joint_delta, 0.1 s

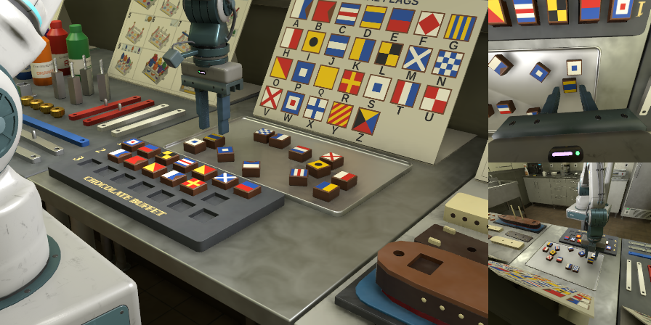R joints -27 47 0 87 -1 45 18, 580 263 47, 1 0 -100, -16 99 0, 38. Torso joints 527. Camera -62 -542 423, 61 68 -41, 74 -67 -2

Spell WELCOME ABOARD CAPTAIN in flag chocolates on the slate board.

R500509501501499490497500
